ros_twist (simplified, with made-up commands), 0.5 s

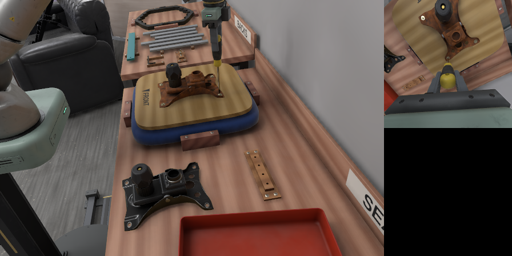R 651 159 263, 0 0 -100, 45 89 0, 31. Base. Camera 492 -770 624, 4 81 -58, 99 -13 -11

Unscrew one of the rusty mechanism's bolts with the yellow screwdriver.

twist: {linear: {x: -0.004, y: -0.002, z: 0.001}, angular: {x: 0.00, y: -0.01, z: -2.25}}
gripper: {position: 0.021}
cmd_vel: {linear: {x: 0.000, y: 0.000}, angular: {z: 0.000}}
